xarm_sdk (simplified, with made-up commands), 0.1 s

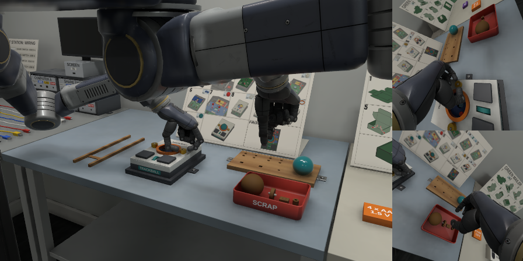R 370 -294 153, 0 0 -100, 100 0 0, 12, tips 15 28 124, 15 66 126, 6 44 74, -10 40 66, -21 39 59. L 427 -51 47, 0 -1 -100, -52 85 0, 11, tips 18 -28 107, 18 -64 108, 7 -45 63, -10 -43 56, -22 -42 51. Base. Camera -270 -466 382, 83 45 -32, 48 -88 0
right.set_servo_cartesian([370.2, -294.2, 153.3, -179.9, -0.3, 89.8])
right.set_gripper_position(110)
right.move_thumb(15.1, 27.6, 124.0)
right.move_index(14.8, 66.3, 125.8)
right.move_middle(6.2, 43.7, 74.0)
right.move_ring(-9.9, 40.3, 65.9)
right.move_little(-21.0, 39.4, 59.3)
left.set_servo_cartesian([427.3, -51.3, 47.0, -179.8, -0.3, -148.4])
left.set_gripper_position(100)
left.move_thumb(18.1, -28.1, 106.6)
left.move_index(17.6, -64.2, 107.7)
left.move_middle(6.8, -44.5, 62.9)
left.move_ring(-10.0, -42.9, 55.8)
left.move_little(-21.9, -41.6, 51.3)
base.move(0.0, 0.0, 0.0)

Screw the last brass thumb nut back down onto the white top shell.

right.set_servo_cartesian([370.0, -294.1, 153.4, -179.9, -0.3, 89.8])
right.set_gripper_position(108)
right.move_thumb(15.2, 27.1, 124.0)
right.move_index(14.6, 66.0, 125.7)
right.move_middle(5.8, 43.4, 73.5)
right.move_ring(-9.9, 40.2, 65.7)
right.move_little(-20.7, 39.4, 59.3)
left.set_servo_cartesian([427.4, -51.2, 47.2, -179.8, -0.2, -148.4])
left.move_thumb(17.9, -27.6, 106.6)
left.move_index(17.1, -65.7, 107.6)
left.move_middle(6.8, -42.6, 69.9)
left.move_ring(-10.0, -41.1, 59.6)
left.move_little(-20.9, -39.6, 56.3)
base.move(-0.2, 0.0, 0.0)
